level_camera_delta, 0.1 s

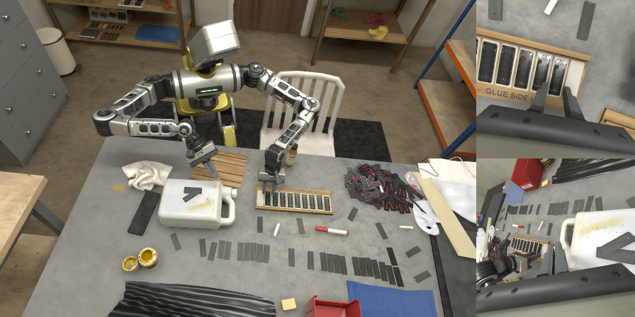R -46 930 597, 51 70 -50, -86 39 -34, 1. L 184 1119 638, -3 95 -30, -100 -1 6, 30. Base. Camera 1848, 4 81 59, 100 -4 0

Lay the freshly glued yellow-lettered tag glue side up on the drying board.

R500500500500500500499 L500484499500500500500 B500500500
